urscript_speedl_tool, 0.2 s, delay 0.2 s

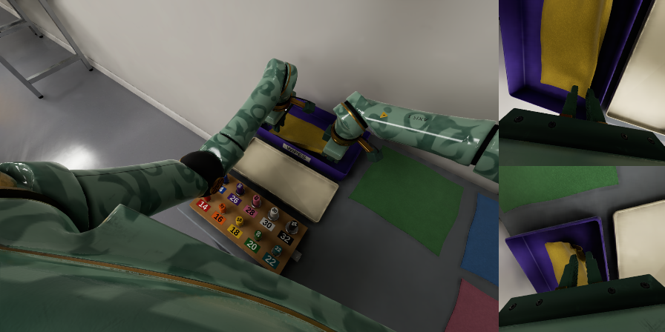R 251 523 357, 14 97 19, -59 23 -77, 16. L 97 525 472, 13 98 17, -59 22 -78, 16. Base. Camera 578, 0 86 52, 100 0 0

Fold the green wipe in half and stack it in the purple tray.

speedl(in_tool([0.015, -0.026, -0.056, -0.19, -0.05, -0.19]), a=5) # right
rq_move(205) # right
speedl(in_tool([0.011, 0.010, -0.060, -0.16, -0.01, -0.18]), a=5) # left
rq_move(204) # left
set_base([0.000, 0.000, 0.00])
